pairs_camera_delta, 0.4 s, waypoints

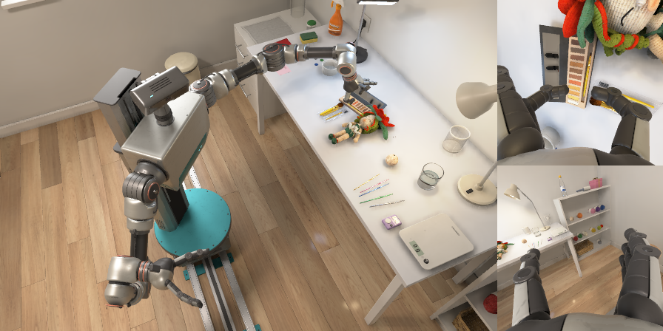R -141 326 1063, 100 8 -5, -10 87 -49, 126, tips 0 -75 145, 23 74 147, 0 74 147, -23 74 147. L 517 -324 1733, 43 47 77, -71 70 -4, 31, tips 0 25 129, 23 -101 130, 0 -24 131, -23 -100 132. Base. Camera 1308, -6 -60 -80

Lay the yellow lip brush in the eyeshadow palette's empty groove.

R: position x=+0 y=-1 z=+0 | L: position x=-61 y=-28 z=-50 rotation rx=-0.8 ry=+6.0 rz=-3.4 grip=+1 thumb thumb_x=+0 thumb_y=+0 thumb_z=+0 index index_x=+0 index_y=-1 index_z=-1 middle middle_x=+0 middle_y=+0 middle_z=+0 ring ring_x=+0 ring_y=-4 ring_z=-4 | base forward=+0 left=+0 turn_left=+0.0
